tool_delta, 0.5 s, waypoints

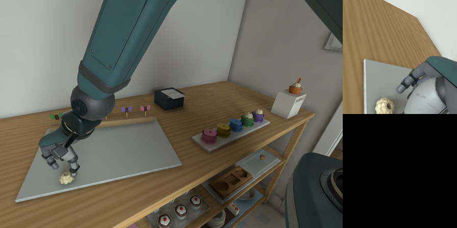R -248 345 320, 0 100 0, -95 0 32, 27, tips 15 18 124, 15 76 125, 6 44 74. Base. Camera 1213, 3 47 88, 100 -7 0

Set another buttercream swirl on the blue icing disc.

R500501525500500500499t500500500i500500500m500500500 B500500500
